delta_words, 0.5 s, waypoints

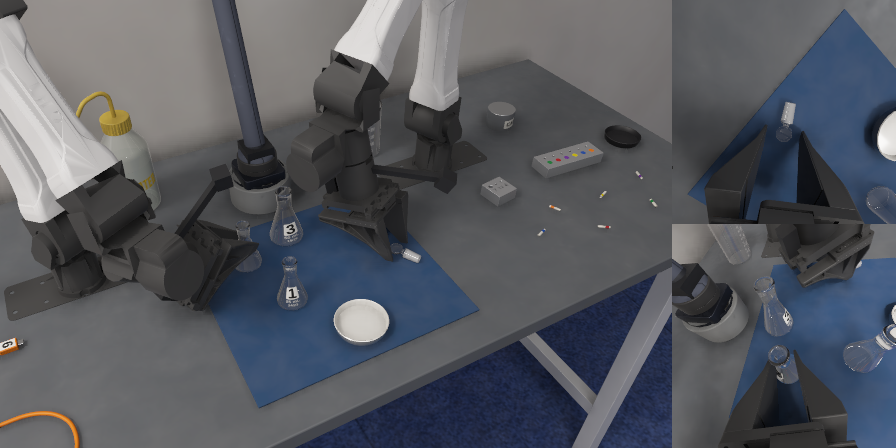R -130 580 627, 55 64 54, 70 0 -72, 25. L 85 609 649, 20 97 -12, -54 1 -84, 42. Camera 623, 0 66 75, 100 0 0

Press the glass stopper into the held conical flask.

R right 0 tipaway 0 close 10 L down 1 tipaway 0 close 33
